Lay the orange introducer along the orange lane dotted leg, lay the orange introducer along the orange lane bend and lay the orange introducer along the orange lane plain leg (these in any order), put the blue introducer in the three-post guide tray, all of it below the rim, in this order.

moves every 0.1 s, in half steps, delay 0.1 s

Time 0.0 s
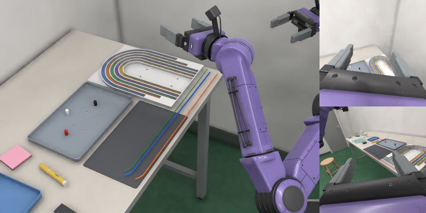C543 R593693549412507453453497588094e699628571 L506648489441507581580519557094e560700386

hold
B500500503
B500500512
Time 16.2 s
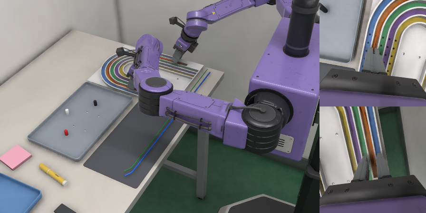C543 R505748593462590522550500587022e604686611 L463750552463591518543500590003e489685460

R507468490507486513500 L541498479501494504500
R507470487507484513500 L542498477501494507500
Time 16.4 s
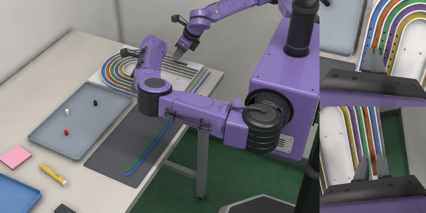C543 R506745593458588522547500589022e606685611 L467750551461590518541500591003e488684458

R508474483506478514500 L544500479503496508500
R508476483506476514500 L542500480503496508500
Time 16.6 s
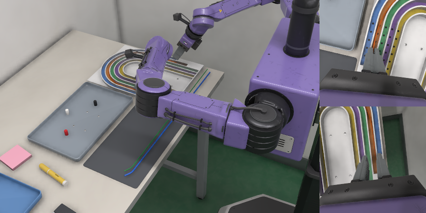C543 R506743591453586521541500591022e609685611 L470750549458589518540500592003e488683457

R508480483504476513500 L535500481503496508500
R507486484504480510500 L530498484504498507500
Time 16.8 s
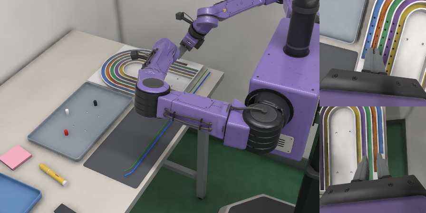C543 R507741590448583519534500594022e613685611 L474750547456588519539500592003e487682456

R504492490503486506500 L518500490
L507500496501500501519
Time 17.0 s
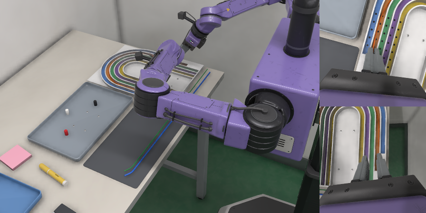C543 R508740589445582517529500596022e615685610 L476750546454587520539500592003e487682455

L501500499
L500500500
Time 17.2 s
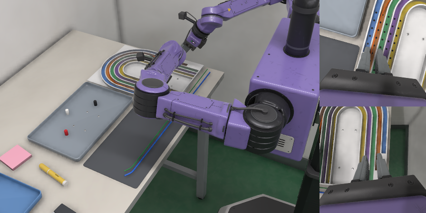C543 R508740588445582517528500596022e615685610 L476750546454587520539500592022e487682455

hold
hold
hold
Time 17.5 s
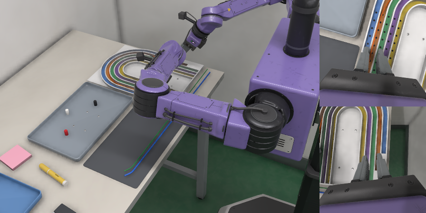C543 R508740589445582517528500596022e615685610 L476750546454587519539500592022e487682455

R500502494500494500500 L500484497500506500500
R503502489499488501512 L500468494501514501512
R507502479499478501500 L501458487503526503500
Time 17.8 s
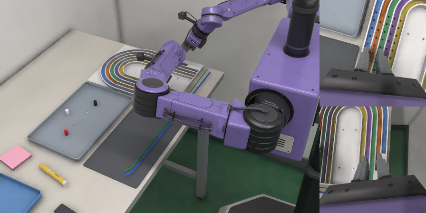C543 R508740588445582516527500596022e616685610 L476749546454587520540500592022e486680454

R511502469499472501500 L503462480504536501500
R511502463499466501500 L503474472503544500500
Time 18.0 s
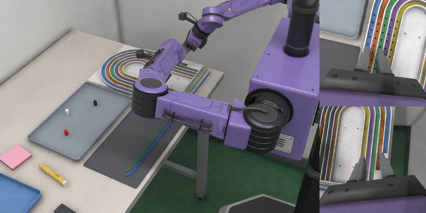C543 R508740586443582511520500598034e618685610 L476745544455586525548499588022e485679449

R513502462499464501500 L501488465504546499500
R513504462499464504500 L503496460504546499500
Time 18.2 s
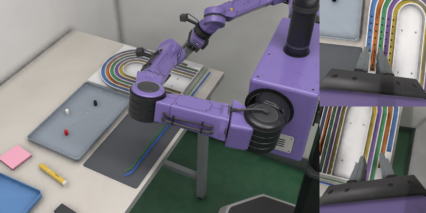C543 R509741583442581505510501600034e619685610 L476743542459586531559499581024e483678442

R513504462499464504500 L504500456504546499500
R514504460497464503500 L505500452503546500500
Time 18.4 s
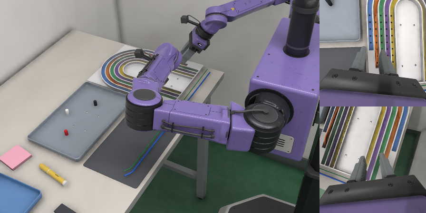C543 R510741580441581499499501600034e621686609 L476743538464585538570497572034e482679435

R514502463499464501500 L504500448504546501500
R514502463499462501500 L503500443506546500500
